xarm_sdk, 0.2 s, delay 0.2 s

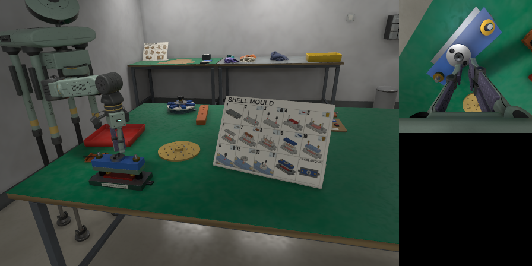R 834 -251 134, 0 0 -100, -91 42 0, 14. Base. Camera 1608 -820 552, -53 76 -38, 83 56 -5
arm.set_servo_cartesian([833.8, -250.8, 134.0, -179.8, -0.1, -115.0])
arm.set_gripper_position(102)
base.move(0.0, 0.0, 0.0)

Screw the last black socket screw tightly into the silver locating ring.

arm.set_servo_cartesian([832.0, -250.4, 134.4, -179.8, -0.1, -92.7])
base.move(0.0, -0.2, 0.0)
